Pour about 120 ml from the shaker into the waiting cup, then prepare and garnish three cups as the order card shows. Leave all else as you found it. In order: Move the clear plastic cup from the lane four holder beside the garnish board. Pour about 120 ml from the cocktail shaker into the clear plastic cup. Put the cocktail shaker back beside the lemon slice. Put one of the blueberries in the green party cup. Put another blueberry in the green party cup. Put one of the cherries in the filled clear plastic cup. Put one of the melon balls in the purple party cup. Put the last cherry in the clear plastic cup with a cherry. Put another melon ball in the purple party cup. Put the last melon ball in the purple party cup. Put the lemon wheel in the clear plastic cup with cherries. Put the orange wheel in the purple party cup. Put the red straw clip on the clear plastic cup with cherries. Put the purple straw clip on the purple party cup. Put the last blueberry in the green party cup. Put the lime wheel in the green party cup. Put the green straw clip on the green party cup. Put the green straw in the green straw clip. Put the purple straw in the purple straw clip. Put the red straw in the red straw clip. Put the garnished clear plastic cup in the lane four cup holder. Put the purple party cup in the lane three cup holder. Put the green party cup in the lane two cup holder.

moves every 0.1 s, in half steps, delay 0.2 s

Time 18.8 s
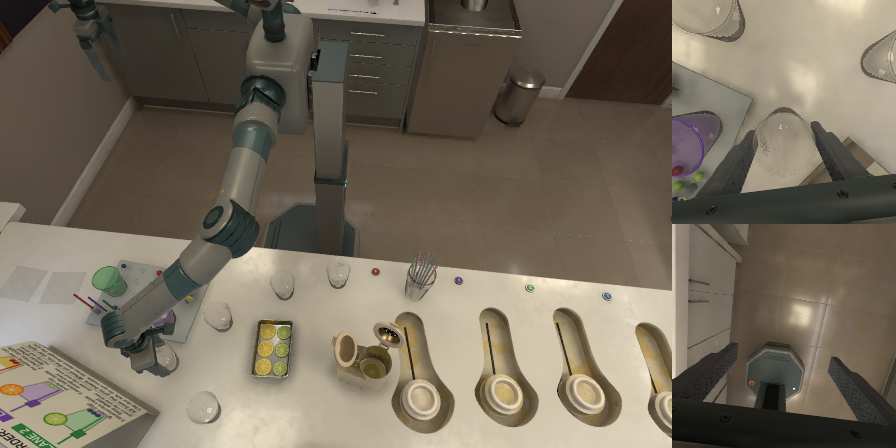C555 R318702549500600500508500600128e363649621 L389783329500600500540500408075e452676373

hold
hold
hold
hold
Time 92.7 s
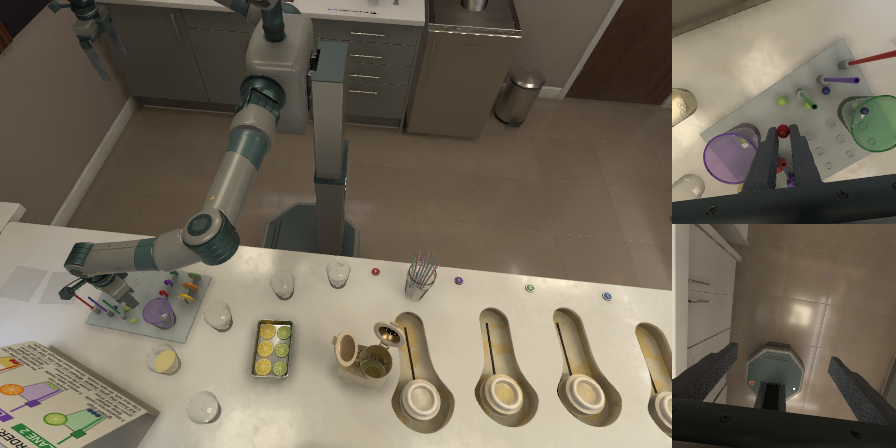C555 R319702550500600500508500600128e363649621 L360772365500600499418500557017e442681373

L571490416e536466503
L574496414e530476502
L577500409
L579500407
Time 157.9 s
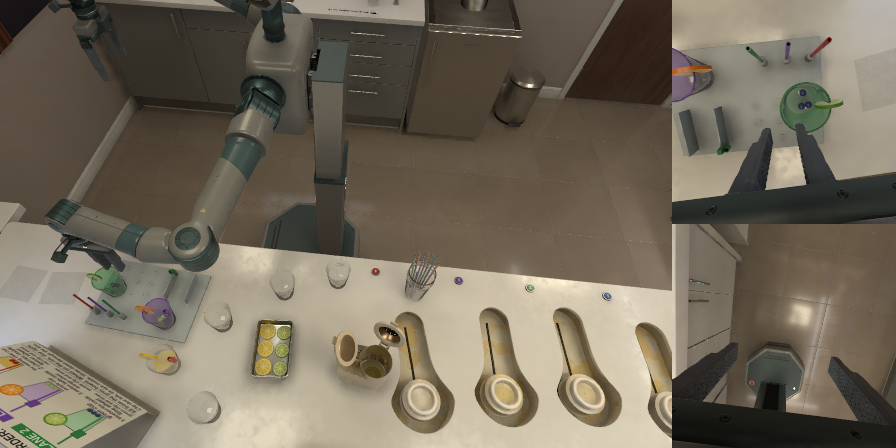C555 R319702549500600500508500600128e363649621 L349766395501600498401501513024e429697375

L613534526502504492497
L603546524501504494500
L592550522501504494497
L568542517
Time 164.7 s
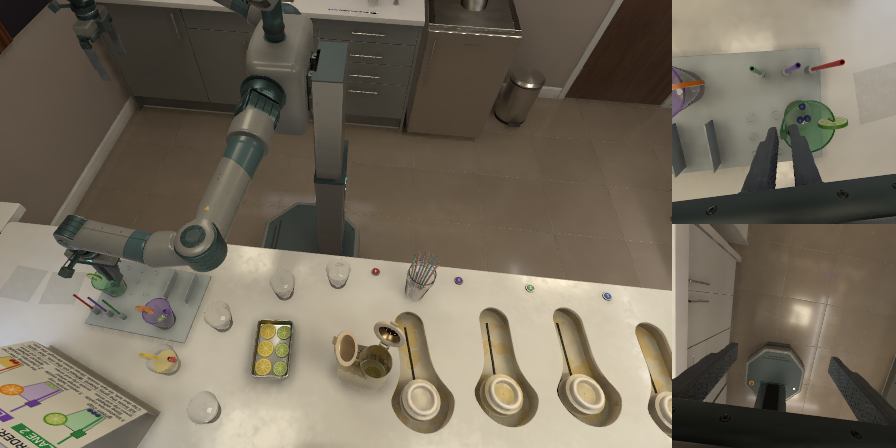C555 R319702550500600500508500600128e363649621 L340771387491600501401491509017e431697375

L511432455489506496500
L515436432485508493500
L516450418483508493503
L516468416485506493500
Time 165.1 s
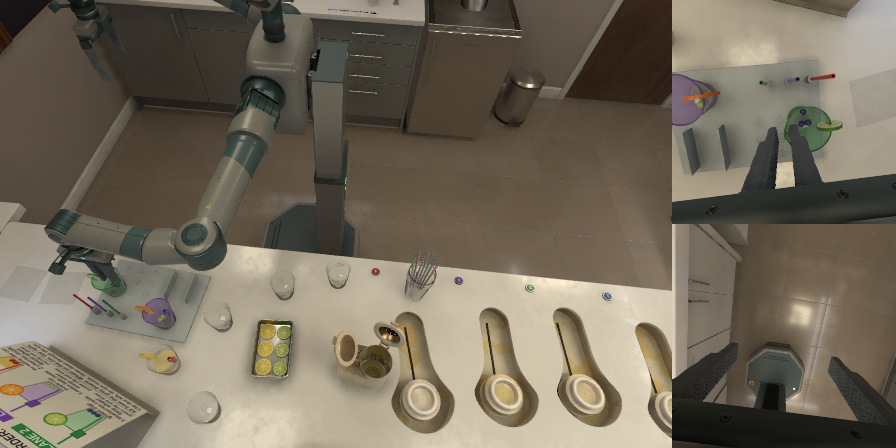C555 R319702550500600500508500600128e363649621 L342761380493600495401494513017e431694374

L514480427487506493500
L510488447491504496500
L508494471493502497500
L505496487
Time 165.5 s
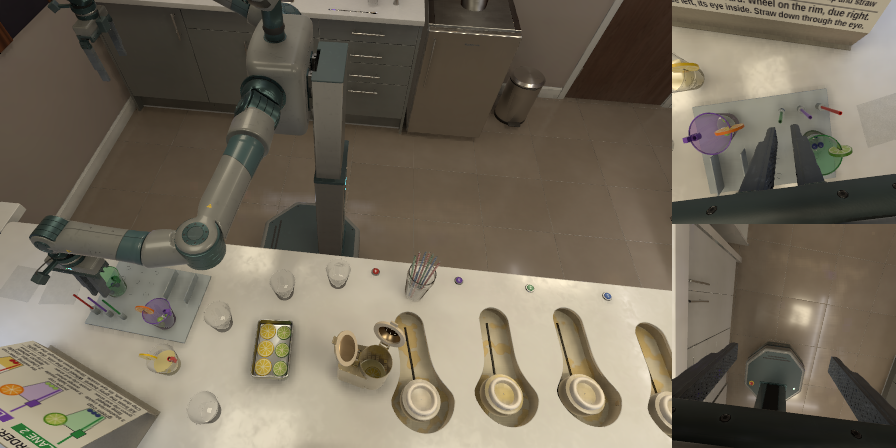C555 R319702549500600500508500600128e363649621 L344757366497599488401499517020e431694374

hold
hold
hold
L504504503500500502497
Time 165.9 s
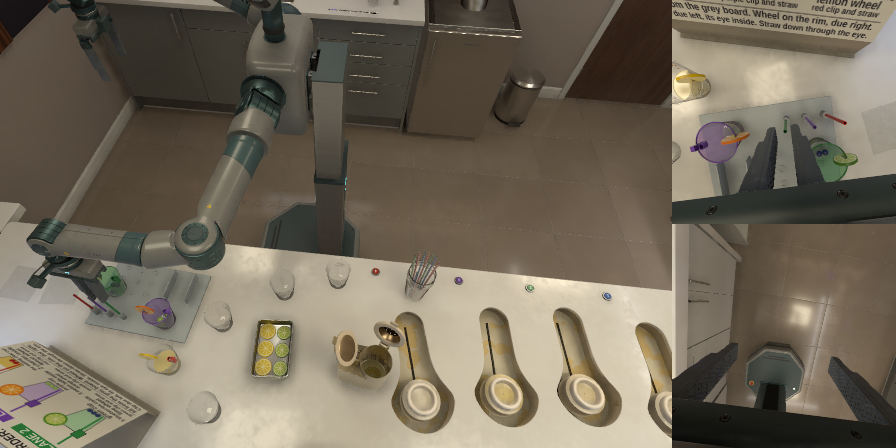C555 R319702550500600500508500600128e363649621 L344757364498599486401500517020e431694374

L502514502
L502528502
L501538504500500500497
L501536504
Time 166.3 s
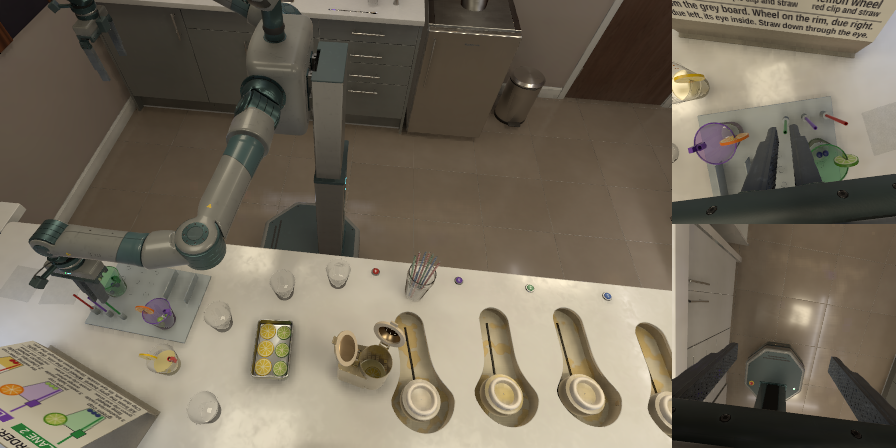C555 R319702550500600500508500600128e363649621 L344760364497599486401500517017e431694374

L502528502
hold
hold
L504498503
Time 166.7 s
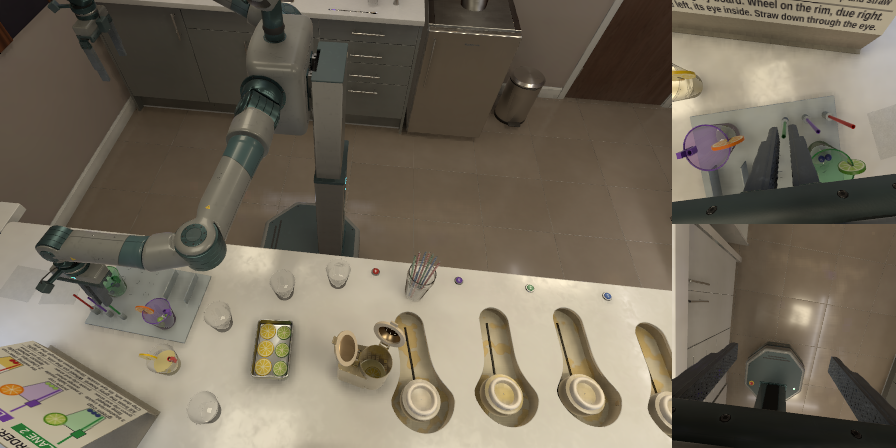C555 R318702549500600500508500600128e363649621 L343766364498599486401500517014e431695375

L504498503500500500497
hold
hold
L502496502500500500497
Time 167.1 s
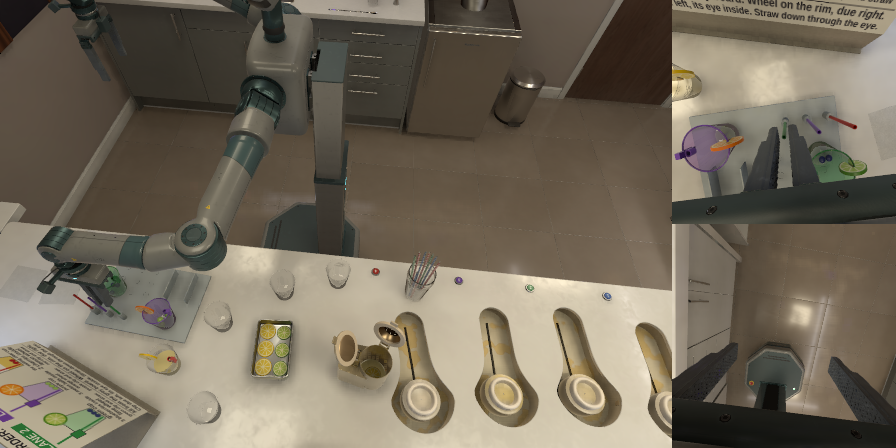C555 R319702550500600500508500600128e363649621 L344766364498599486401500517011e431695375

hold
L502496502500500502497
hold
hold
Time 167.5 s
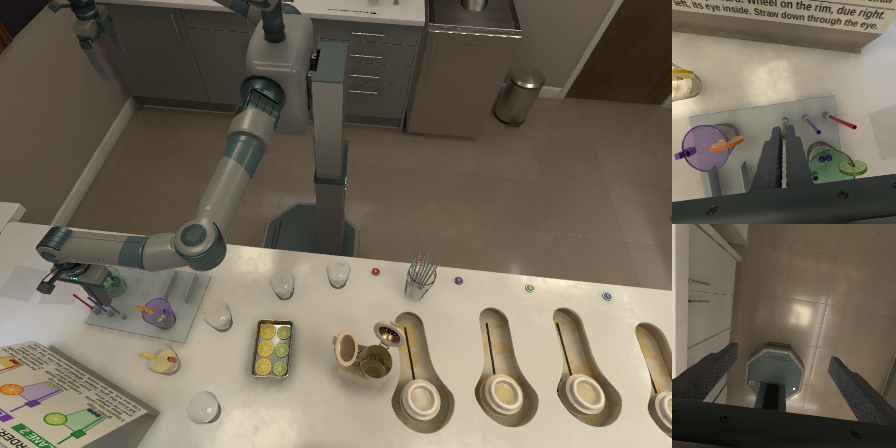C555 R319702550500600500508500600128e363649621 L343766364498599486401500517004e431695375

L504496501
L504486501
L504474503500500500507
L502454502
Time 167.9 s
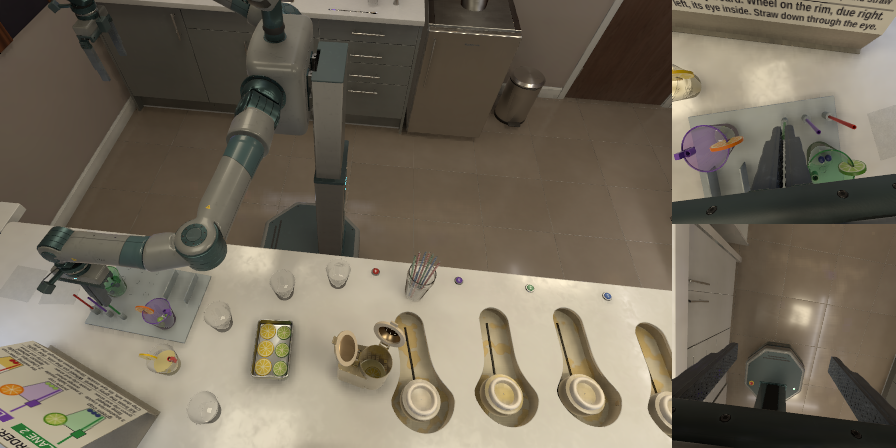C555 R319702550500600500508500600128e363649621 L344765364497599486401500517004e431695374

L501436504
L502416513500500502500
L501404525499500504500
L501400535501500506500
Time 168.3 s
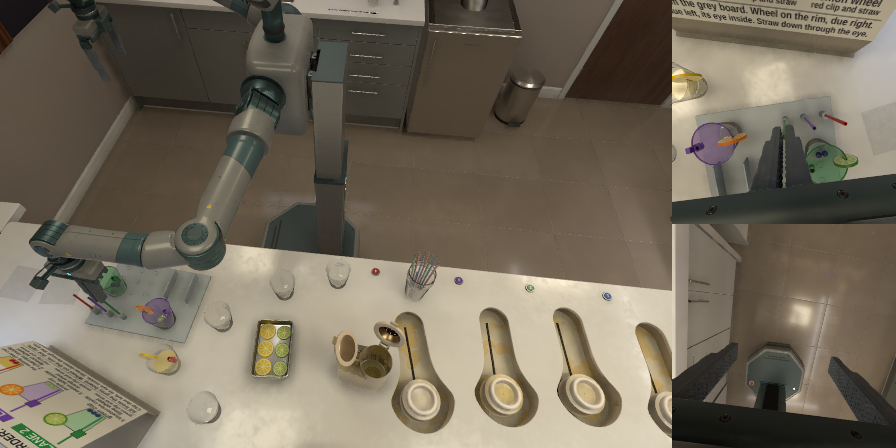C555 R319702549500600500508500600128e363649621 L343753365496599486401499517005e431693374

L499404545501500506500e488492500
L498420563500500508500e487496504
L494442582500500508500
L495476591502500509500
